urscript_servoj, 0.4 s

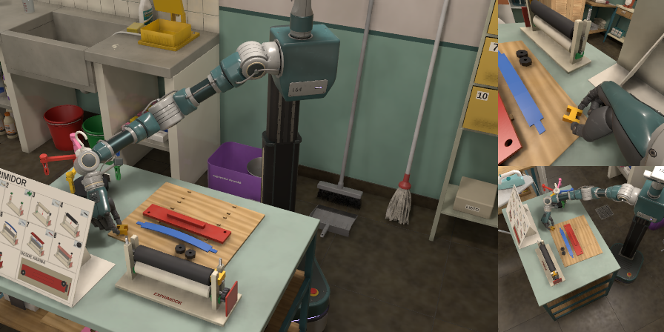R joints -14 56 38 45 96 -73 -50, 307 -660 36, 6 39 -92, 99 -17 -1, 14, tips 15 26 125, 15 68 126, 6 43 74, -10 40 66, -21 39 59. Torso joints 815. Base. Camera 1717 -585 1171, -81 20 -55, 23 97 2
servoj([-0.2418, 0.9814, 0.6587, 0.7873, 1.6684, -1.2698, -0.8694])
rq_move(217)
set_thumb([0.015, 0.026, 0.125])
set_index([0.015, 0.068, 0.126])
set_middle([0.006, 0.043, 0.074])
set_ring([-0.010, 0.040, 0.066])
set_little([-0.021, 0.039, 0.059])
set_torso([0.815])
set_base([0.000, 0.000, 0.0000])

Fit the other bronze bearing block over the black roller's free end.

rq_move(255)
set_thumb([0.016, 0.035, 0.123])
set_index([0.016, 0.059, 0.124])
set_middle([0.006, 0.043, 0.072])
set_ring([-0.010, 0.040, 0.064])
set_little([-0.021, 0.039, 0.057])
set_base([0.000, 0.000, 0.0002])
